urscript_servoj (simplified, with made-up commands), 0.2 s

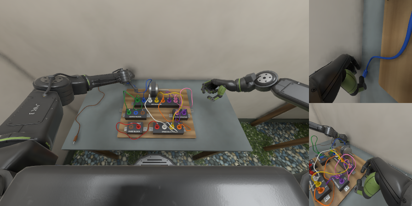R joints 80 79 -95 104 128 -41 -10, 429 -263 151, -25 54 -80, 91 40 -1, 12, tips 17 28 106, 17 66 108, 6 44 74, -10 41 66, -21 39 60. L joints 76 25 -106 66 31 -45 30, 674 212 19, 30 55 -78, -84 54 6, 11, tips 17 -28 106, 17 -66 108, 7 -44 74, -10 -40 66, -21 -39 60. Torso joints 431. Base. Head 0 56. Camera 94 -2 587, 56 0 -83, 0 -100 0
right: servoj([1.3964, 1.3775, -1.6570, 1.8137, 2.2333, -0.7222, -0.1718])
right: rq_move(224)
right: set_thumb([0.017, 0.028, 0.106])
right: set_index([0.017, 0.066, 0.108])
right: set_middle([0.006, 0.044, 0.074])
right: set_ring([-0.010, 0.041, 0.066])
right: set_little([-0.021, 0.039, 0.060])
left: servoj([1.3275, 0.4442, -1.8468, 1.1463, 0.5445, -0.7855, 0.5202])
left: rq_move(225)
left: set_thumb([0.017, -0.028, 0.106])
left: set_index([0.017, -0.066, 0.108])
left: set_middle([0.007, -0.044, 0.074])
left: set_ring([-0.010, -0.040, 0.066])
left: set_little([-0.021, -0.039, 0.060])
set_torso([0.431])
set_base([0.000, 0.000, 0.0000])
set_head([0.0016, 0.9793])

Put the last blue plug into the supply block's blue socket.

right: set_thumb([0.017, 0.028, 0.107])
right: set_little([-0.021, 0.039, 0.059])
left: servoj([1.3179, 0.4477, -1.8510, 1.1358, 0.5400, -0.7469, 0.5004])
left: set_thumb([0.017, -0.028, 0.107])
left: set_index([0.017, -0.067, 0.107])
left: set_middle([0.007, -0.043, 0.074])
set_base([0.000, 0.000, 0.0002])
set_head([0.0024, 0.9763])
